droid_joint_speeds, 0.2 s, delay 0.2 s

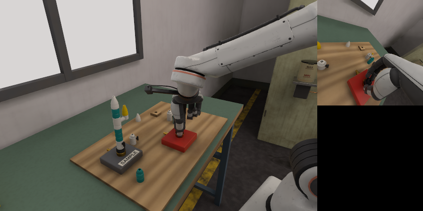R joints -27 -15 131 -61 69 73, 468 69 891, 0 0 -100, 70 -71 0, 23, tips 21 44 176, 33 88 177, 9 88 178, -14 57 89, -30 56 80. Torso joints 354. Camera 34 520 1290, 70 -57 -43, -64 -77 -2

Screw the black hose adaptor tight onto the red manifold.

[-0.04, 0.62, -0.61, -0.10, 1.21, 0.81, 0.96, 0.003, 0.011, -0.003, -0.002, -0.007, 0.000, 0.000, 0.000, 0.000, -0.004, 0.003, -0.013, -0.002, 0.004, -0.011, 0.000]
